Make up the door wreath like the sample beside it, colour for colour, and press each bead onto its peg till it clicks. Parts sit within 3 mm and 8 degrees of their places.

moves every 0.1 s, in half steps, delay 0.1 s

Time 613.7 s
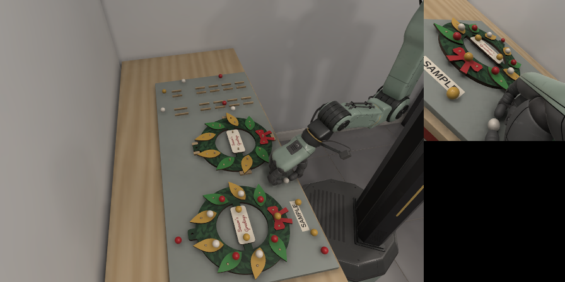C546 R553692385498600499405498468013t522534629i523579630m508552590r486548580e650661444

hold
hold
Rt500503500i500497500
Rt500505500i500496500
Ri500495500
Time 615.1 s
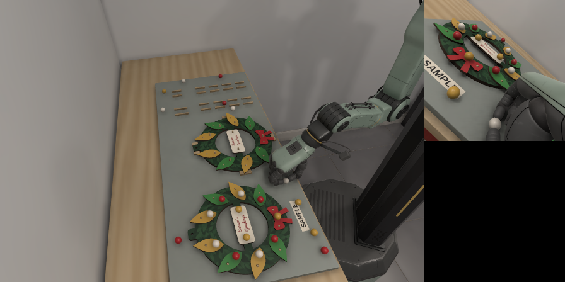C546 R553692385498600499405497468006t522537628i524572630m508552588r486549578e650661444

Ri501497499m500500496r500500497
Rm500500496r500500497
Rm500500496r500501497
R502500500
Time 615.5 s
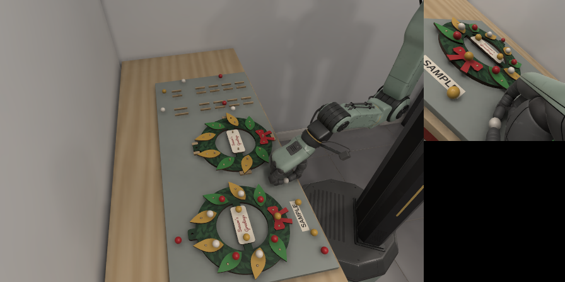C546 R553692385498600499405497468005t522538628i525572630m508552583r486549573e651661444

R502492500m500500496r500501497
R500478500
R496462501t500504499i500496499m500501497r500501497
R484454512
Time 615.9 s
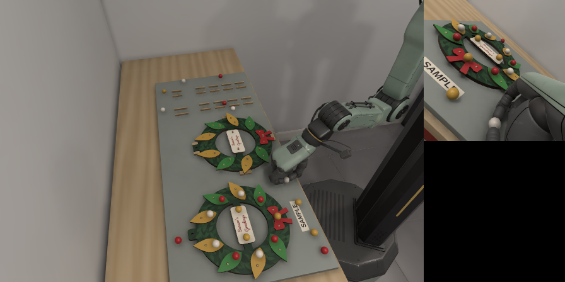C546 R553691385498600499405498468005t523538628i525572630m508552579r486550570e650661444

R465452527
R447462540m500502499r500501499
R431478549
R426492557
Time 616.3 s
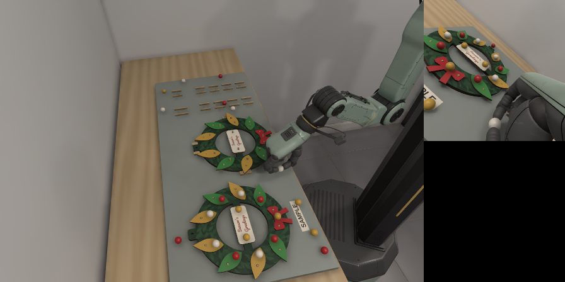C546 R548681389498600499405497468005t522538628i524572630m508553576r486551568e644661440

R426496557
R433504552
R444514543
R461524530
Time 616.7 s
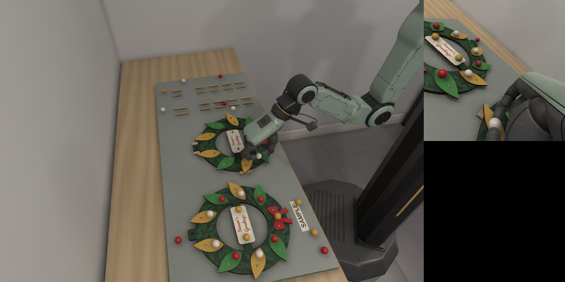C546 R532679401498600499405498468006t522538628i524572630m508555576r486551567e633660437

R477530516
R491526507
R500514502
hold
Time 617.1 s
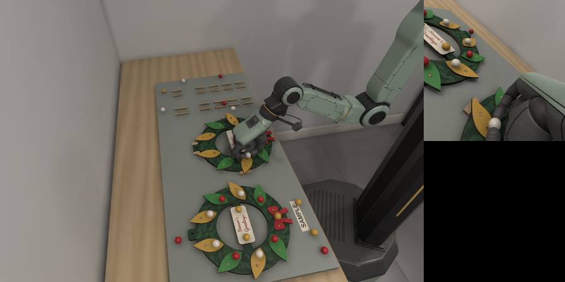C546 R524684407498600499405498468006t522538628i524572630m508555576r486551567e630660438

hold
hold
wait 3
R500502500
R500504500
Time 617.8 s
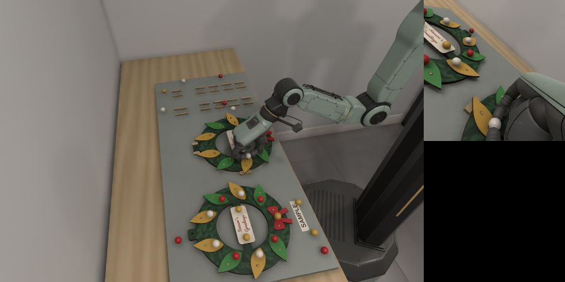C546 R524685407498600499405498468006t522538628i524572630m508555576r486551567e631660438

R500506500
R500506500
R500508500
R500510500
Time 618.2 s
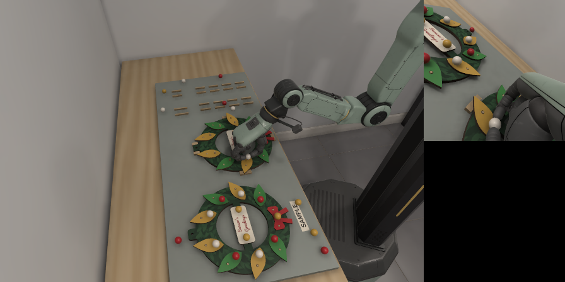C546 R524687407498600499405498468006t522538628i524572630m508555576r486551567e631660438

hold
hold
hold
Rt500502499i500498499
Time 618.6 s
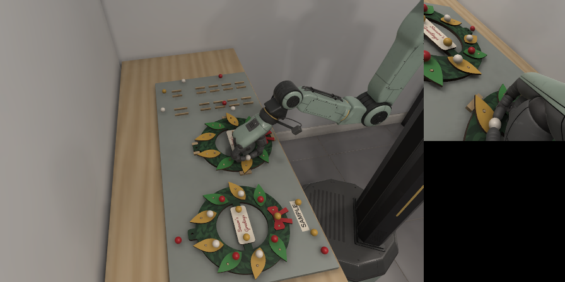C546 R524688407498600499405498468006t522538628i524572630m508555576r486551567e632660438

Rt500500499i500499500
Rt500499500i500501500
Rt500499500
Rt500499500i500501499
Rt500498500i500501500
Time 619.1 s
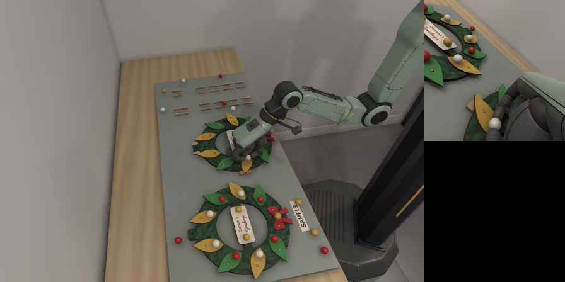C546 R524688407498600499405498468008t522537628i524573630m508555576r486551567e632660438

Rt500495501i499504500
Rt500496500
Rt500499500i499504500m500499506r500498505
Ri500502500m500499507r500497507
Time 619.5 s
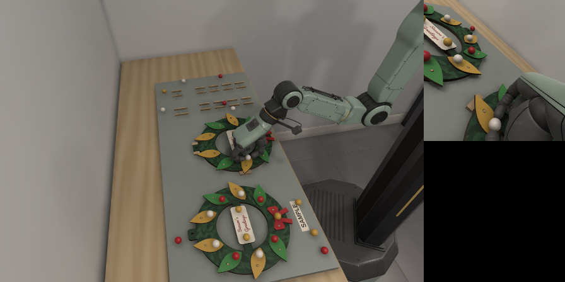C546 R524688407498600499405498468014t522532629i523576630m508555576r486551567e632660438

R500494500t500502500m500500507r500498509
R500484500m500500507r500499507
R498476500m500499506
R492476497500500502500m500499505r500500502
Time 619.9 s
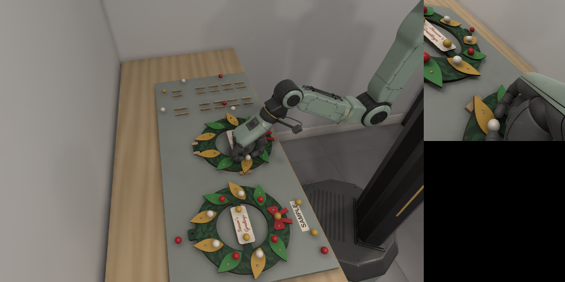C546 R524686407498600499405498468013t522534628i523578630m508554585r486548577e631660438

R485482493499500504500r500500501
R477492492497500506500r500500501
R479500492
R487506496499500504500
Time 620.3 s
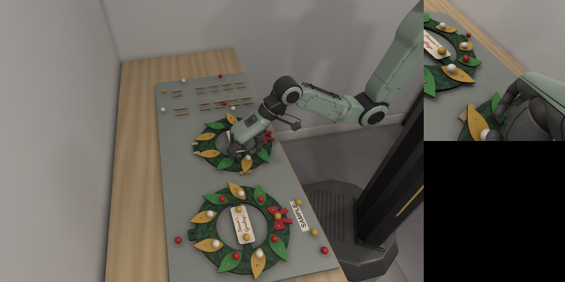C546 R521682406495600498405495468012t522534628i523578630m508553589r486548579e628660437

R494510499
R500510500
R502512500
R500514500t501499501
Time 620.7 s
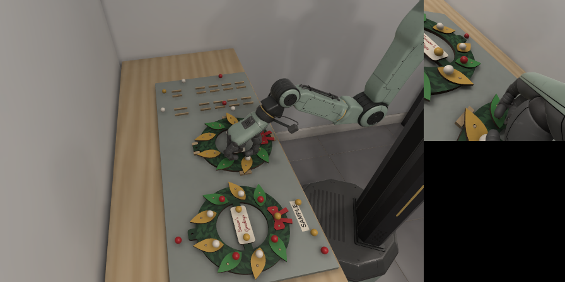C546 R519684405493600498405493468012t522535628i523578630m508553589r486548579e628660437

R500514500
Rt501498502
Rt501498503
hold
Rt501497504
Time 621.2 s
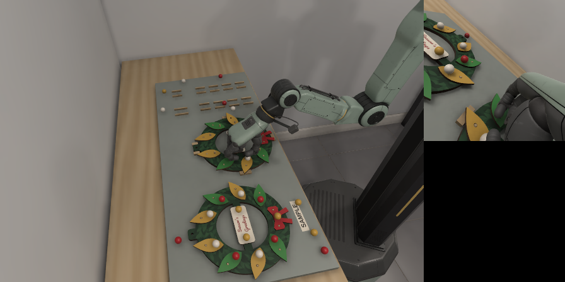C546 R519684405493600498405493468011t522535627i523578630m508553589r486548579e628660437

R502504498t501496504i500501500
R505484495
R521472481500502500500t501496503
R545472463500504500500t500499500
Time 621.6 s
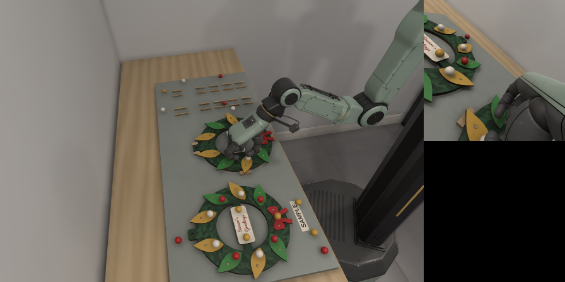C546 R520682404494600498405493469015t523532631i523579630m508553590r486548579e628660437

R564486446500506498500t500501498
R573494437501506496500
R574498435501506496500
R576502436501506496500t500501499
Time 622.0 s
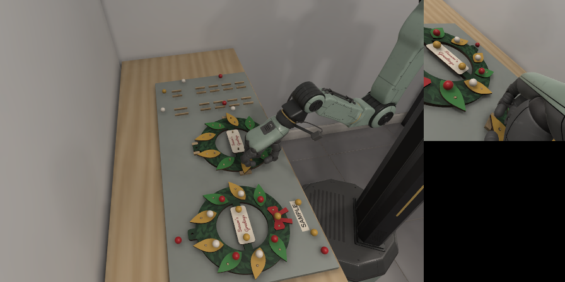C546 R532679394495600499404494472014t523532629i523579630m508553590r486548579e635660436

R576500436500506498500
R576500436498506498500
R571500439499506496500
R561502447501506496500
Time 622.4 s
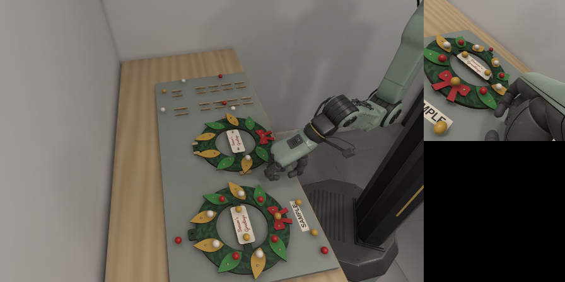C546 R551679378496600499403496478013t523533628i523579630m508553590r486548579e641661438

R547506459501504496500
R533516471
R519516483
R509508493498500498500
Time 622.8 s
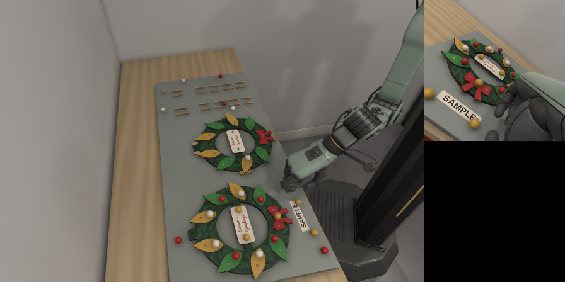C546 R560680370497600500402497481013t523533628i523579630m508553590r486548579e643661438

hold
hold
R498500500500500500500
hold
hold
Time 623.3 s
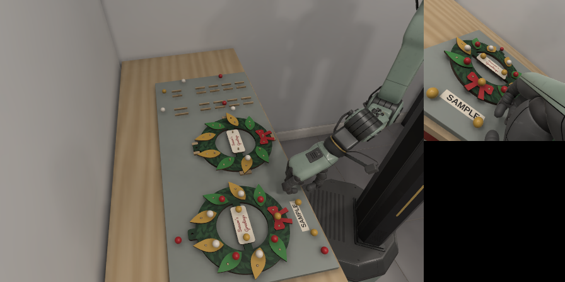C546 R561681369498600499402498481013t523533628i523579630m508553590r486548579e643661438

hold
R494512487
R488522476
R489528478
R494530487
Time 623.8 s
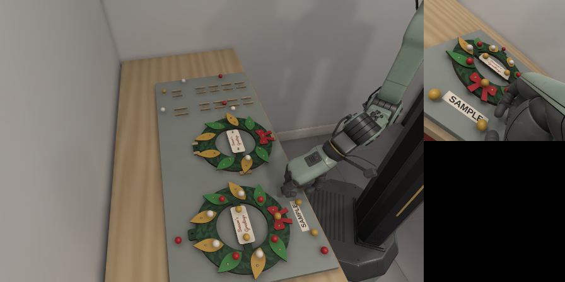C546 R560683367498600500402498481013t523533628i523579630m508553590r486548579e642661437

R499528496
R500522500
R500520500
R500518500
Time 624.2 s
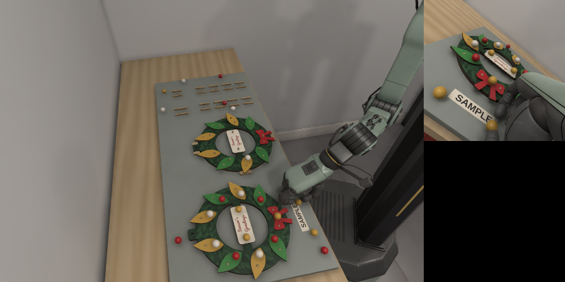C546 R559690365498600500402498481013t523533628i523579630m508553590r486548579e642661437

R500510500
hold
Rt499500501
Ri499500501
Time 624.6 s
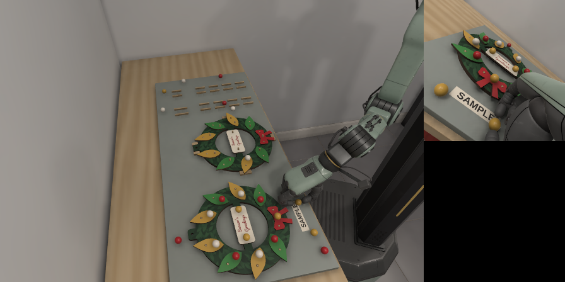C546 R559692365498600499402498481013t522533628i523579630m508553590r486548579e643661438

Rt499501501i499499501
Rt500505501i501496501
Rt500505500
Ri501495500
Ri500495500
Ri500495500
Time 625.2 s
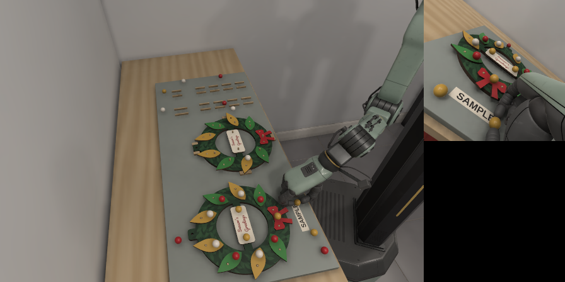C546 R559692365498600499402498481008t522537629i524576630m508553590r486548579e642661437

Rt500499500i499500500
Rt500499499i500499499m500500499
Rt501502499i501497499m500500496r500500497
Rr500500496
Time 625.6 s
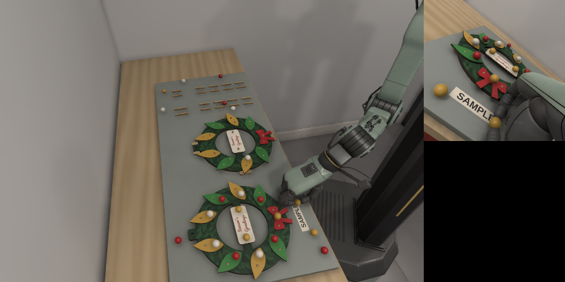C546 R559692365498600499402498481007t522537628i524575630m508553589r486548579e642661438

Ri500496499m500500496
Rt500503499i500496499m500500496r500500497
Rm500500496r500500497
Rm500500496r500500497
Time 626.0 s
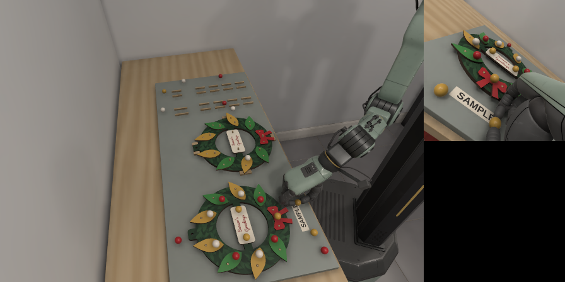C546 R559692365498600499402498481006t522538628i524573629m508553583r486548575e643661438

Rm500500496r500501497
R502502500m500500496r500501497
R502496500
R500484500m500501497r500501497
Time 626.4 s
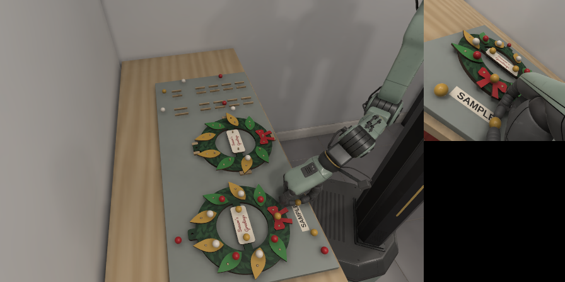C546 R559692365498600499402498481006t522538628i524573630m508553578r486549571e643661438

R500466502
R498454510
R490452533t500503499r500502499
R484456558
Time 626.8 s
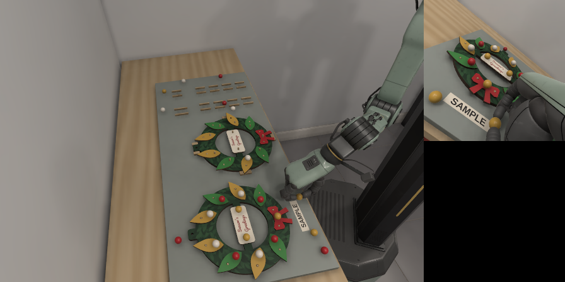C546 R559684367498600499402498481006t522538628i524573630m508554576r486550568e641661436

R479472580
R475488591
R476498597
R476498595
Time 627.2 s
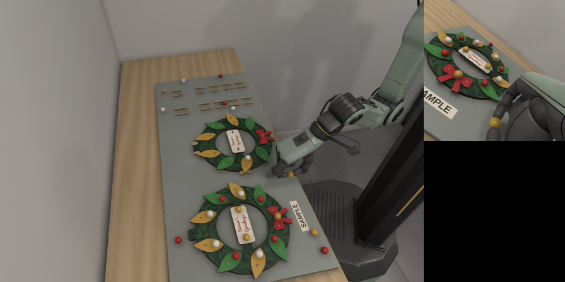C546 R554679385498600499402498481006t522538628i524573630m508554576r486552568e645661440

R476500595
R474502595
R474502595
R474500595
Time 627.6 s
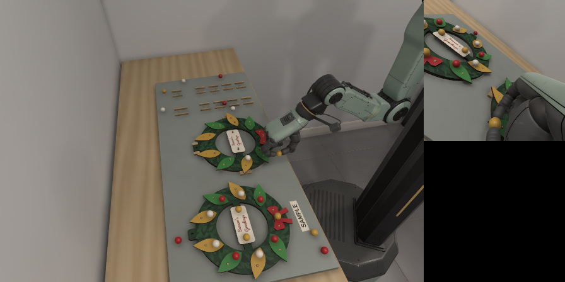C546 R548679406498600499402498480006t522538628i524573630m508554576r486552568e650661442

R474500593
R475502591
R478510582
R483518566
